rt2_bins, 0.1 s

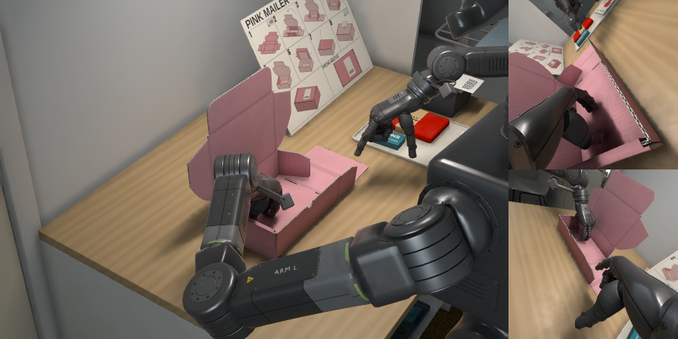R 387 -250 100, -10 19 -98, 73 69 6, 72, tips 15 -12 123, 16 106 123, 6 43 74, -10 40 66, -22 39 60. L 501 21 18, 15 1 -99, -16 99 -2, 44, tips 15 -19 124, 24 -77 125, 6 -77 125, -10 -40 67, -21 -39 60. Base. Camera -302 944 1044, 54 -60 -59, -75 -67 0

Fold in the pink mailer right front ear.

0 128 129 127 127 129 127 106 128 131 128 128 124 128 128 128 128 128 128 128 128 128 128 128 128 128 128 128 128 133 128 129 129 128 128 128 128 128 128 128 128 128 128 128 128 128 128 128
